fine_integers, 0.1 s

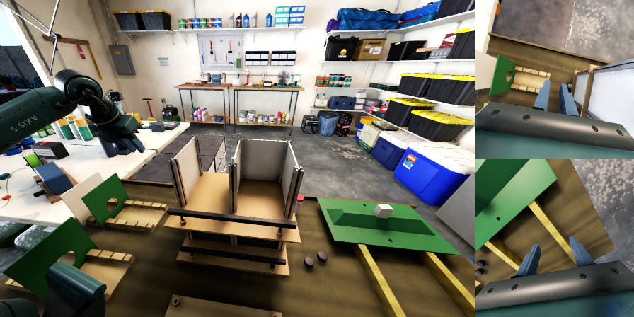R 503 -497 155, 0 0 -100, -20 -98 0, 57. L 437 487 338, 42 8 -90, 20 -98 1, 20. Base. Head 19 31. Camera 114 30 570, 81 28 -51, 33 -94 0
50265,-49661,15525,-31256,3146,21,5693,43714,48703,33838,-30127,-3082,-6738,1962,0,0,0,3368,5344

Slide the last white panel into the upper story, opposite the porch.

50268,-49638,15546,-31262,3146,19,5693,42480,53786,31595,-29719,-3163,-7889,1962,0,-4,1,3368,5344
